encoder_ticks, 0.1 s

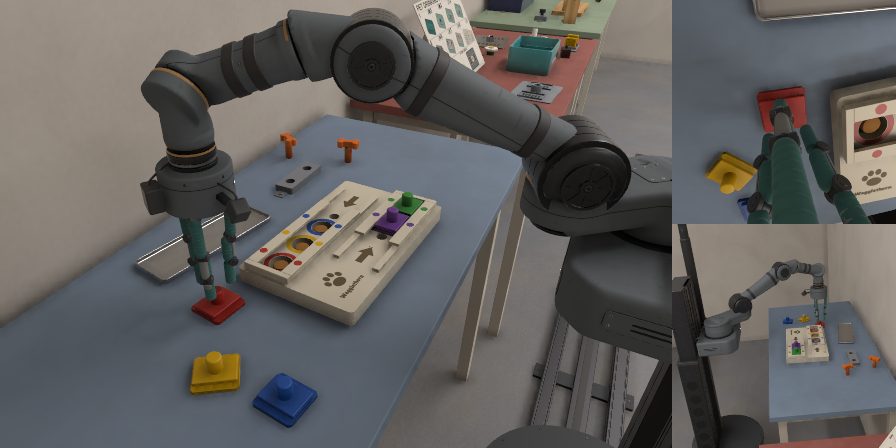R joints -41 17 56 54 -24 84 -28, 623 302 56, 0 0 -100, 47 -88 0, 37. Torso joints 685. Base. Camera 161 763 555, 40 -74 -54, -88 -47 0
1583,2239,2680,2662,1773,3002,1726,37,685,0,0,2048

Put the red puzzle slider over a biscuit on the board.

1574,2251,2692,2681,1788,2963,1737,37,685,0,0,2048
